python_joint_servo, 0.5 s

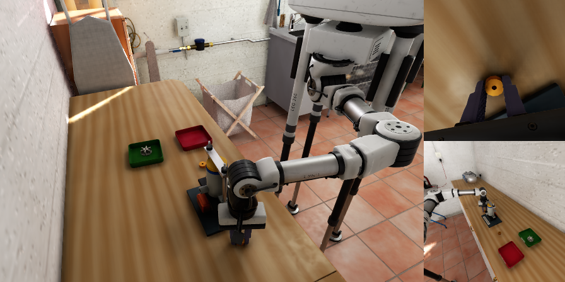R joints -53 94 94 92 86 86 -84, 787 72 941, 0 0 -100, 72 -70 0, 24. Torso joints 688. Base. Camera 1114 306 1561, -57 -57 -60, -70 72 -2
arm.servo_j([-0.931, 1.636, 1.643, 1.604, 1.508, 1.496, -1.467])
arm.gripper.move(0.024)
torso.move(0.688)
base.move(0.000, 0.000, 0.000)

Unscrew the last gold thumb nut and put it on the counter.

arm.servo_j([-0.932, 1.635, 1.645, 1.606, 1.510, 1.493, -1.467])
arm.gripper.move(0.040)
